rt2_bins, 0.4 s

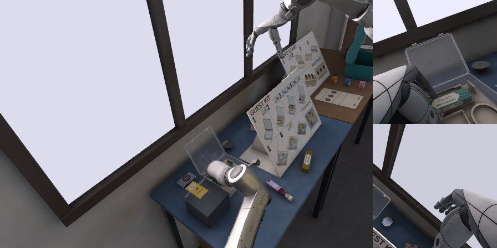R 576 -382 420, 0 0 -100, 100 0 0, 104, tips 9 -10 133, 25 112 135, 7 113 135, -11 113 131. L 610 -66 35, 23 -32 -92, -96 5 -26, 10, tips 16 -33 134, 17 -68 135, 7 -48 68, -11 -47 60. Base. Camera 234 458 780, 56 -58 -59, -78 -60 -15

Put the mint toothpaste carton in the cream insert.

0 128 128 128 128 128 128 0 128 128 128 128 128 128 128 128 128 128 128 128 132 128 125 135 172 129 255 127 134 130 127 122 130 128 128 128 128 128 128 128 128 128
